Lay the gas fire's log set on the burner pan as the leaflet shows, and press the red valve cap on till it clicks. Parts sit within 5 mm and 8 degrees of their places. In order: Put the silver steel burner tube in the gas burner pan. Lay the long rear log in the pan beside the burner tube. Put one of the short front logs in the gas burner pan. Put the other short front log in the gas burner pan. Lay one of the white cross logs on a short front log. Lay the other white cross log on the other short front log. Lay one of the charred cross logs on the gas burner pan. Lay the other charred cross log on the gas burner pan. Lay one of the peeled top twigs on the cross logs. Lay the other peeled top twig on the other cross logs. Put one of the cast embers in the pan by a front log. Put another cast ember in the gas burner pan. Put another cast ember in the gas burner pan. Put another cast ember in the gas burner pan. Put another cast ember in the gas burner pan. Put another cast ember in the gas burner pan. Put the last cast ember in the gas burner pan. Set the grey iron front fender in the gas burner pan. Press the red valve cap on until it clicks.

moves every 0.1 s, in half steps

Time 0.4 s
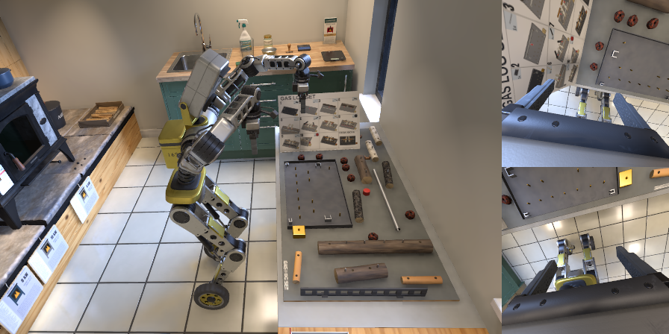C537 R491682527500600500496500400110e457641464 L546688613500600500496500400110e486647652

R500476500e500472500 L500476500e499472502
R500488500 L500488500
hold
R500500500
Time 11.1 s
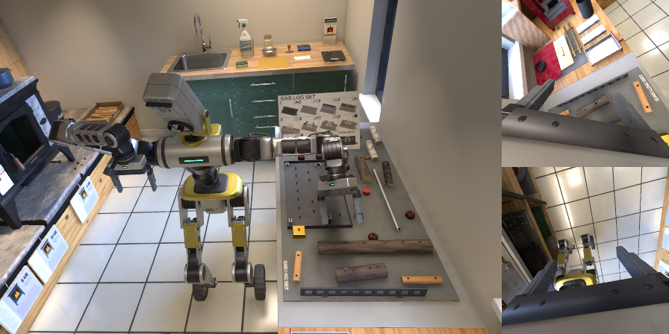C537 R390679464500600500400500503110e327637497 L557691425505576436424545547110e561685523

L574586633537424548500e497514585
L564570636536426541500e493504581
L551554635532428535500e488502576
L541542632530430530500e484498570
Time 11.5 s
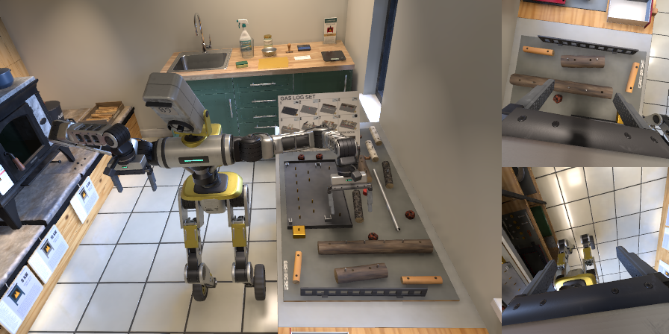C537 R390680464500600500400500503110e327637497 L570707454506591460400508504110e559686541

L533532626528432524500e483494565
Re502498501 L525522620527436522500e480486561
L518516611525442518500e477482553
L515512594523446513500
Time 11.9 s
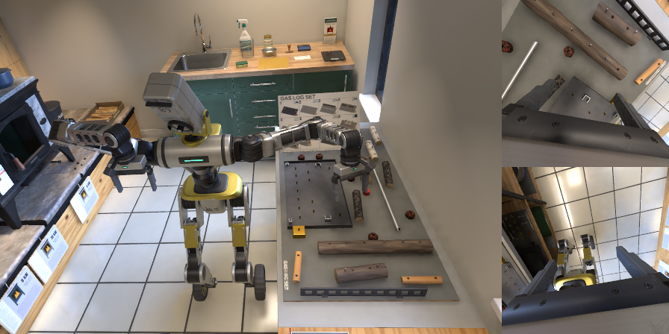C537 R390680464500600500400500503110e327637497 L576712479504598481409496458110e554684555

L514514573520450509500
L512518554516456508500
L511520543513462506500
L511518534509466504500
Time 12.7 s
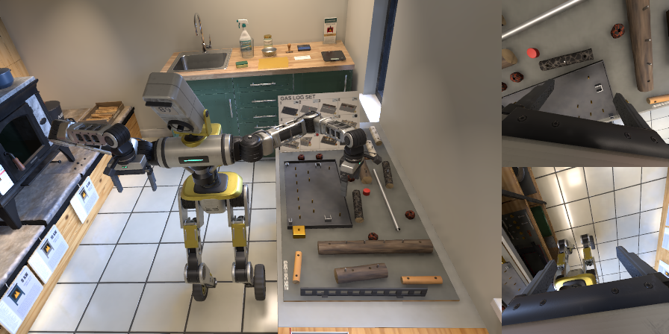C537 R390680464500600500400500503110e327637497 L580719497500600499443499418110e551681562

L503506508502492501500
L502502505502496501500
hold
hold
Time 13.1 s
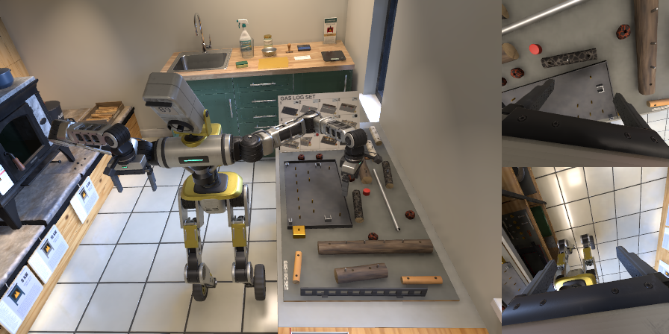C537 R390680464500600500400500503110e327637497 L580719499500600500446500416110e551681562

hold
L507506508500506500497e493484510
L519512520500514500486e488474516
L538520540500524500500e485486522
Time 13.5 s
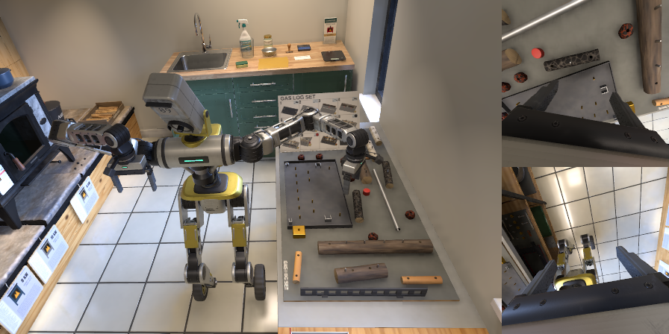C537 R390680464500600500400500503110e327637497 L583721502500600500441500420096e549678564

L555528557498534499487e488506521
L568536572498542499500
L573540579501548498488
L576540583501550498500
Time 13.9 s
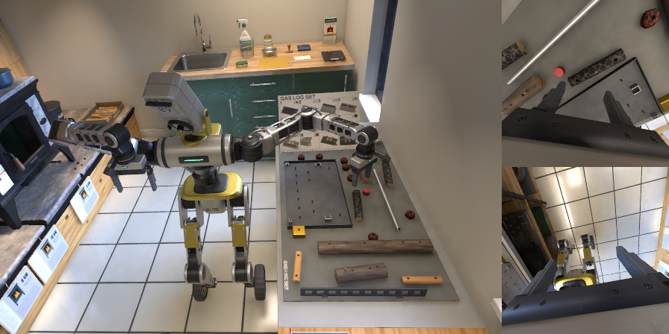C537 R390680464500600500400500503110e327637497 L598729517500600500418500442071e547679568

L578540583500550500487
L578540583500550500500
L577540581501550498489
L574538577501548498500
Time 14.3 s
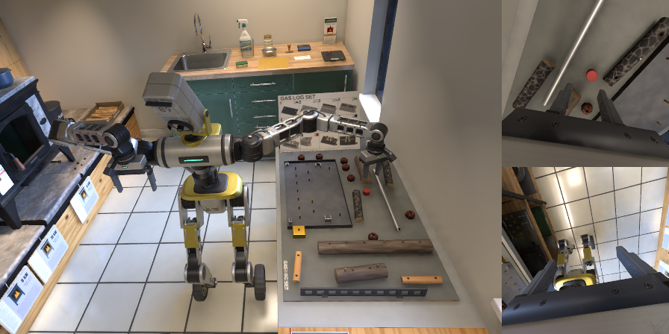C537 R390680464500600500400500503110e326637497 L614737535499600500403499475047e548682566

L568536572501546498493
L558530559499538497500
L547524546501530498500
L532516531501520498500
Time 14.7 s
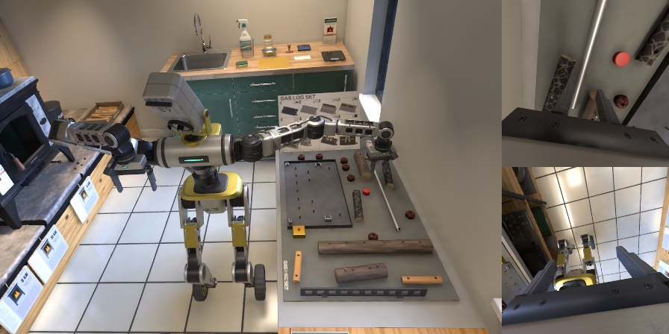C537 R390679464500600500400500503110e326637497 L625744547500600500400500500040e553685558

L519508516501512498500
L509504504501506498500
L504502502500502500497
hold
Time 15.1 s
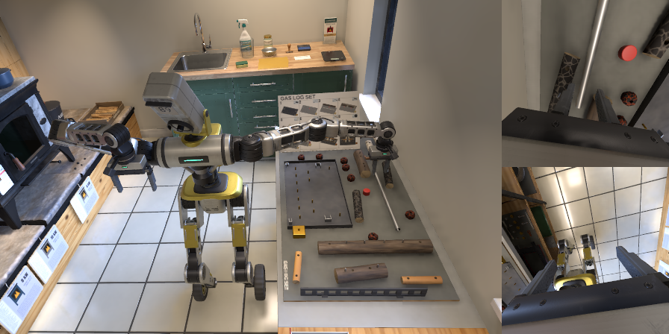C537 R390679464500600500400500503110e326637497 L626744549500600499400500504037e555686555

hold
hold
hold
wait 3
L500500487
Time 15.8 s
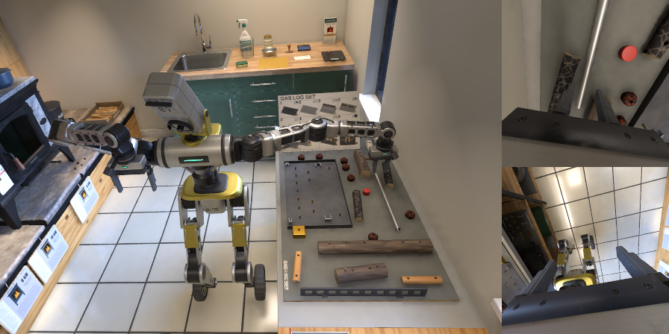C537 R390679464500600500400500503110e327637497 L626744548500600499400500504037e555686554

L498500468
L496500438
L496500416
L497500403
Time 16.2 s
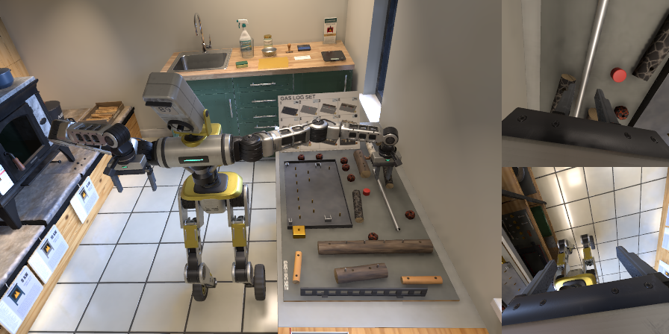C537 R390679464500600500400500503110e327637497 L626744534500600500400500504037e555686552

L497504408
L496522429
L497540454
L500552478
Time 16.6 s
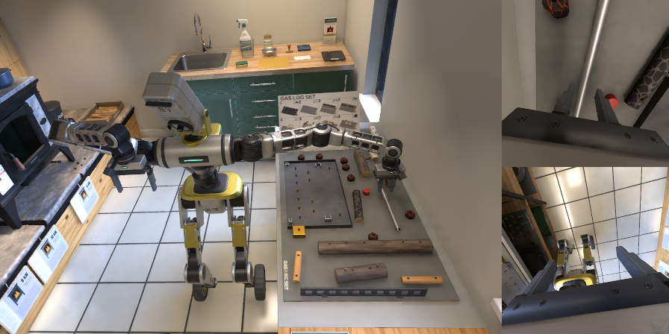C537 R390679464500600500400500503110e327637497 L625750521500600500400500504037e558687546

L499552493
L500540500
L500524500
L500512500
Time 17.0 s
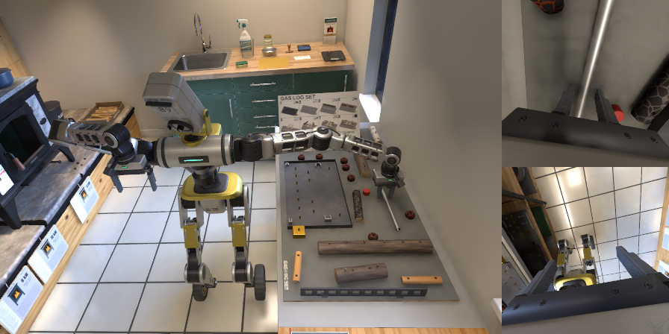C537 R390679464500600500400500503110e327637497 L625758520500600499400500504037e558690544

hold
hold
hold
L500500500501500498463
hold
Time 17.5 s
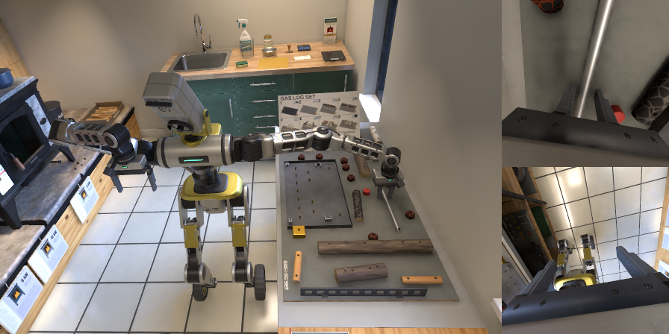C537 R390680464500600500400500503110e327637497 L625758521500600499400500504035e558690544

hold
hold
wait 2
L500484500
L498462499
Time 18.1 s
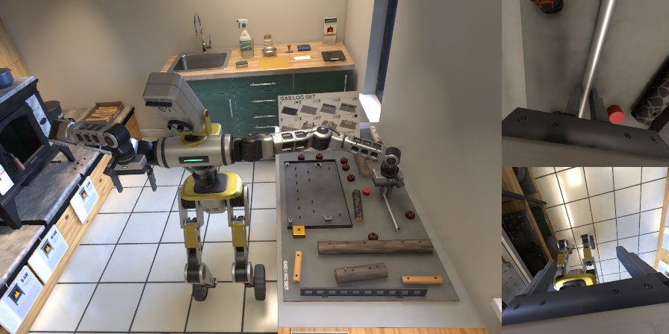C537 R390680464500600500400500503110e327637497 L625757521501600500400501504017e558690545

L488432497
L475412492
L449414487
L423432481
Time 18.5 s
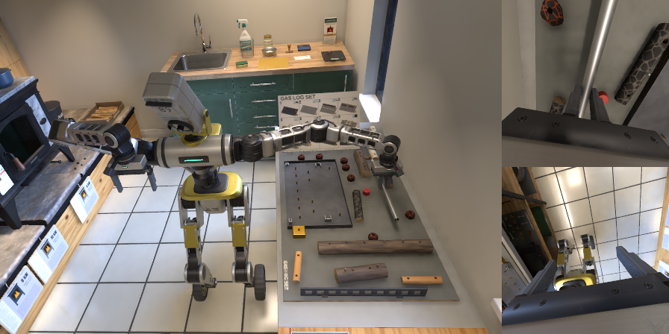C537 R390679464500600500400500503110e327637497 L620741519501600500400501504017e555685553

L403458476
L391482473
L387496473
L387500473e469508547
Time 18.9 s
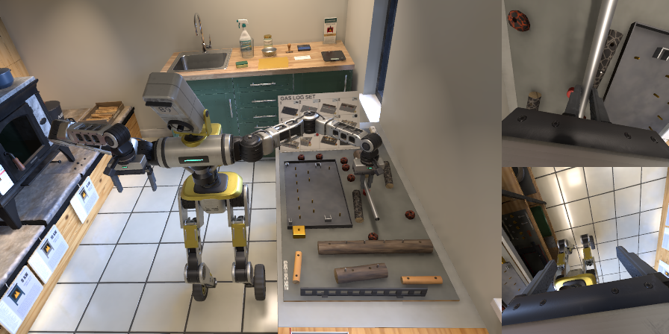C537 R390679464500600500400500503110e327637497 L598735514502600500400502504017e548683566

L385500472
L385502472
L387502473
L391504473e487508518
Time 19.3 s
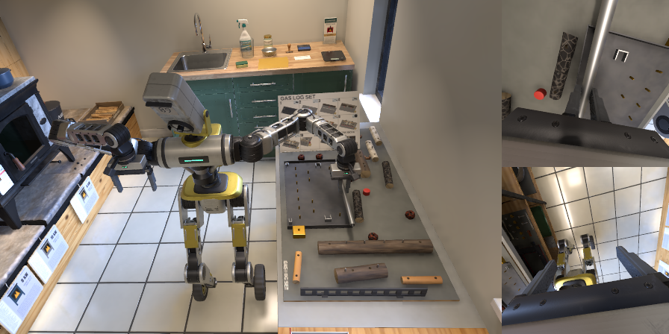C537 R390679464500600500400500503110e327637497 L574735508502600500400502504017e543683573

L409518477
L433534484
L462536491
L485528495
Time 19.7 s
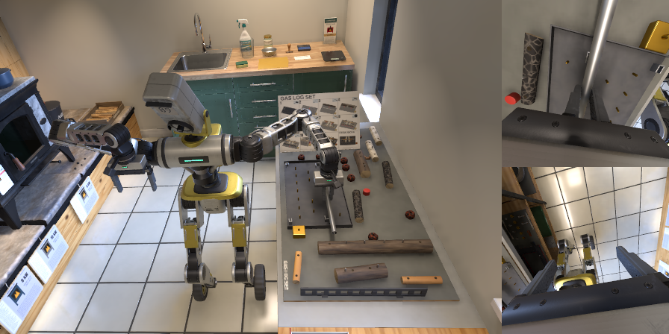C537 R390679464500600500400500503110e327637497 L560741504501600500400501504017e542684574

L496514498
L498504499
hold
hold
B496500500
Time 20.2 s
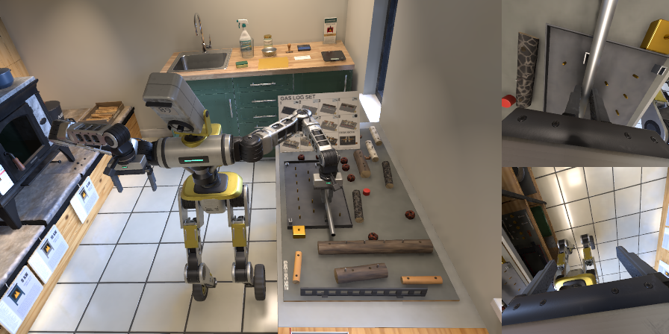C537 R390679464500600500400500503110e327637497 L560743504501600500400501504017e542684574

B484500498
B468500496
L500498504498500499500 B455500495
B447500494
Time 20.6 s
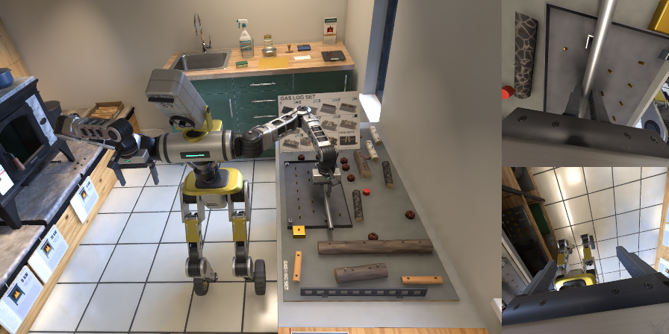C537 R389680476500600500400500504110e327637509 L560743514501600500400501505017e542684585

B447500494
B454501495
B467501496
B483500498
